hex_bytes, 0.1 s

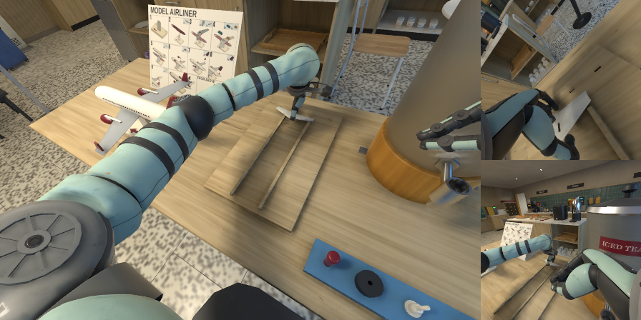R 201 194 165, -69 67 27, 36 0 93, 0, tips 11 34 104, 18 40 105, 3 41 105. L 126 450 513, -18 95 -25, -31 -29 -90, 32, tips 13 -9 91, 13 -69 92, 5 -37 62. Base. Head 32 42. Camera 471, -9 78 61, 99 11 0

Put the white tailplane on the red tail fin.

800800800800800800FFF8008008008008008008008008008008008008008008009DE8017E67FA7FB81F7FE800800800800800800800800
